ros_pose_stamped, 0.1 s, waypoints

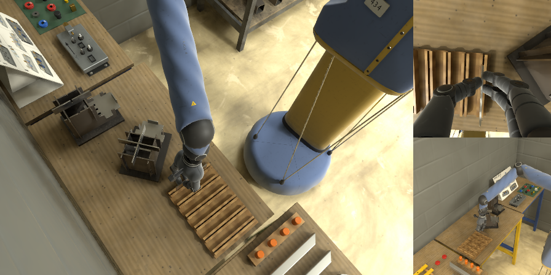R 799 -149 80, 14 -2 -99, -11 -99 0, 0, tips 0 -11 176, 15 9 178, -15 10 178. Base. Camera 1037 78 1187, -34 -24 -91, -70 71 8
pose: {position: {x: 0.7990, y: -0.1491, z: 0.0803}, orientation: {x: 0.996, y: -0.053, z: 0.068, w: 0.005}}
gripper: {position: 0.0000}
thumb: {thumb_x: 0.0000, thumb_y: -0.0107, thumb_z: 0.1759}
index: {index_x: 0.0152, index_y: 0.0094, index_z: 0.1781}
middle: {middle_x: -0.0152, middle_y: 0.0098, middle_z: 0.1775}
base: {forward: 0.0000, left: 0.0000, turn_left: 0.000}

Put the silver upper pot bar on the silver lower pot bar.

pose: {position: {x: 0.7995, y: -0.1496, z: 0.0859}, orientation: {x: 0.997, y: -0.051, z: 0.065, w: 0.009}}
thumb: {thumb_x: 0.0000, thumb_y: 0.0099, thumb_z: 0.1651}
index: {index_x: 0.0152, index_y: -0.0103, index_z: 0.1688}
middle: {middle_x: -0.0152, middle_y: -0.0085, middle_z: 0.1687}
base: {forward: 0.0002, left: 0.0000, turn_left: 0.001}
